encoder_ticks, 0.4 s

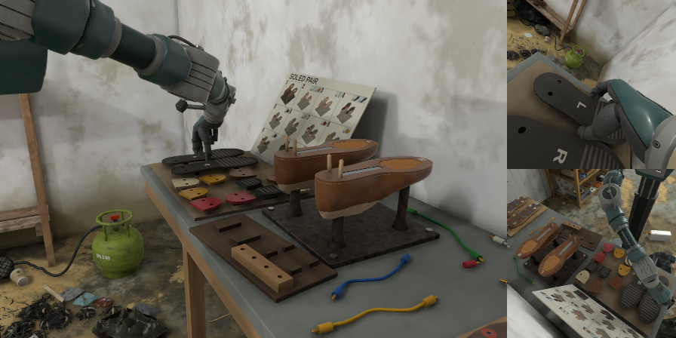R joints 66 -16 -92 40 96 -45 -41, 524 304 851, 0 0 -100, 5 100 0, 66, tips 16 6 124, 24 85 125, 6 89 125, -10 40 66, -21 39 60. Torso joints 766. Base. Camera 51 -860 1226, 46 83 -32, 87 -49 0
2798,1869,1002,2501,3135,1540,1578,66,16,6,124,24,85,125,6,89,125,-10,40,66,-21,39,60,766,0,0,2048

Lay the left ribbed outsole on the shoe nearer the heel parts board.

2798,1869,1002,2501,3135,1540,1578,50,15,14,124,24,83,125,6,85,125,-10,40,63,-21,39,57,766,0,0,2048
